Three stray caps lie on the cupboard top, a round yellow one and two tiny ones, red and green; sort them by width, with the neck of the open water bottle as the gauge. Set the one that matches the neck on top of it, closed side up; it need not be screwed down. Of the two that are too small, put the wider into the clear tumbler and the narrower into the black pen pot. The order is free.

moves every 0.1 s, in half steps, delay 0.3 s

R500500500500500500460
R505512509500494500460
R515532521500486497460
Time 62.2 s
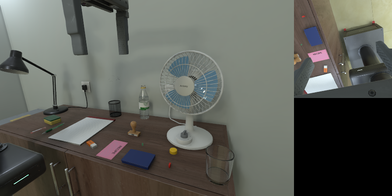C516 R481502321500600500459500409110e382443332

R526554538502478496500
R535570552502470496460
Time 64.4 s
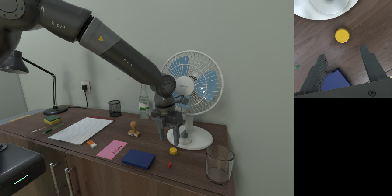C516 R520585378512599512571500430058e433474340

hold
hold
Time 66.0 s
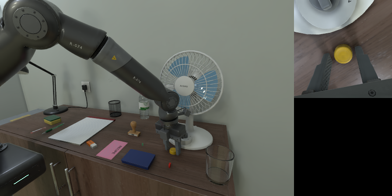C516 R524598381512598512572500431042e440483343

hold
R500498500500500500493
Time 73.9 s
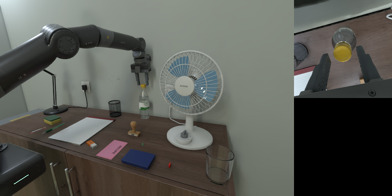C516 R494544475507599516591500459047e425488390

R461506411497516503500
R459512402498518504500
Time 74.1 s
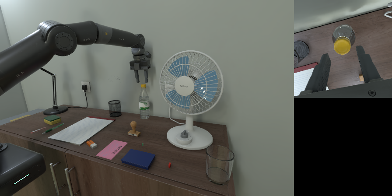C516 R493540472507599515591500458047e423484387

R462518399498518504500
R468524397495518504500
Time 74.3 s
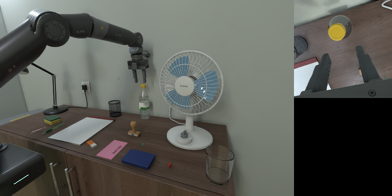C516 R490540465507599514589500454041e421476381

R473528398495516504500
R482532399495516504500
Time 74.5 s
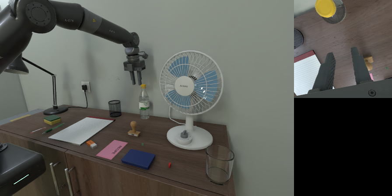C516 R485541454507599513585501448030e416467372

R490534400495518504500
R500536399497518505500
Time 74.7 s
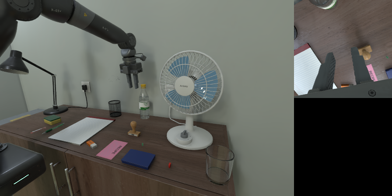C516 R482543446507599512583501444030e411461366

R509538397498518504500
R517538401497518503500
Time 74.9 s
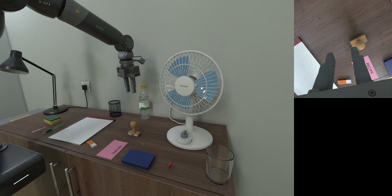C516 R479547432507599510578501437030e408457360

R525540404497516503500
R534540405495516504500
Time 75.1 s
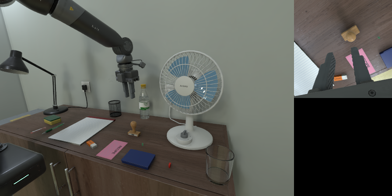C516 R479551421506600508574501432030e406455356

R540540410495518504500
R547542415497518503500
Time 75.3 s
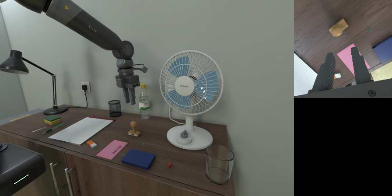C516 R481556411505600507569502427030e405454352

R554542417497518503500
R559540421497516503500
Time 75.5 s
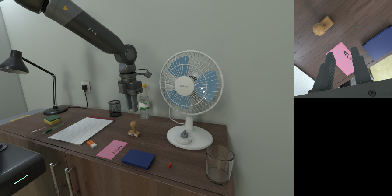C516 R484560400504600506564502423030e407454350

R563542425497516503500
R567542427497518503500
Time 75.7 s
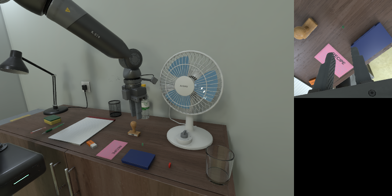C516 R489565391503600504559501419030e411456348

R568542429496518501500
R565540434496516501500
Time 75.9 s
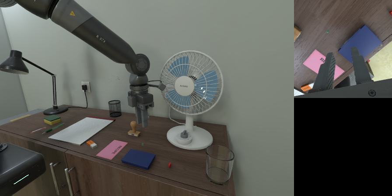C516 R494568384503600503555501416030e416459346

R560538441497514503500
R543530455498512501500
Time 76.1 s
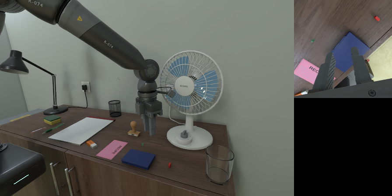C516 R503574374501600502548501412030e421464344

R524520470498508501500
R511508486
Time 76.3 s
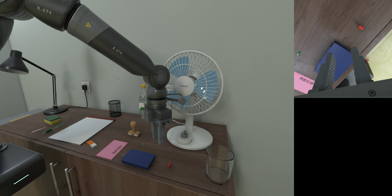C516 R510578367501600500542500409030e427468343

hold
hold
